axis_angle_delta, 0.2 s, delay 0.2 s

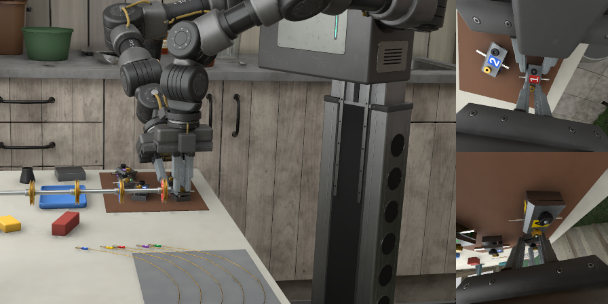R 573 33 21, 23 68 -70, -94 33 0, 30. L 588 75 34, 0 0 -100, -89 45 0, 11. Base. Camera 1544 1212 443, -67 -71 -22, -73 68 4

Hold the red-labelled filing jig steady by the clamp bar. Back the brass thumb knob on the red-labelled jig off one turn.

right position: 0.0 0.0 0.0; rotation: 0.43 -0.39 0.81 0.1; gripper: 0.0
left position: 0.0 0.0 0.0; rotation: 0.00 0.00 1.00 52.3; gripper: 0.0
base: 0.0 0.0 0.0
